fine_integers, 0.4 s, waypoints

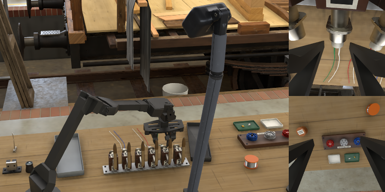R 300 -470 323, -3 0 -100, -2 100 0, 66. L 374 32 52, 26 1 -97, -6 100 -1, 36. Camera -1116 296 981, 90 -12 -43, -13 -99 1
30041,-47039,32293,382,-31159,18,6600,37409,3211,5217,-815,28760,1,3600

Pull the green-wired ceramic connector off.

30047,-47033,32287,380,-31163,3,6600,37409,3211,5017,-817,28753,10,2713
